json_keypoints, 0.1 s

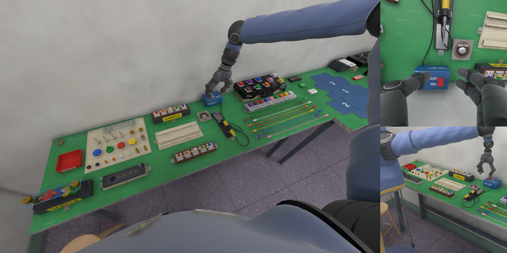R 838 -233 145, 7 15 -99, -30 95 12, 59, tips 0 -42 177, 15 40 178, -15 40 178. Base. Head -5 52. Camera 132 -12 730, 61 -5 -79, -8 -100 0
{"arm": {"points": [829.8, -250.4, 263.3, 849.5, -270.2, 140.0, 826.0, -194.9, 149.8], "thumb": [0.0, -42.1, 176.5], "index": [15.2, 39.8, 178.0], "middle": [-15.2, 40.0, 178.1]}, "base": [0.0, 0.0, 0.000], "head": [-0.083, 0.910]}

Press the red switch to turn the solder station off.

{"arm": {"points": [808.9, -272.0, 281.1, 823.3, -301.8, 159.1, 800.3, -225.4, 163.8], "thumb": [0.0, -42.6, 176.6], "index": [15.2, 40.1, 177.9], "middle": [-15.2, 40.1, 178.0]}}
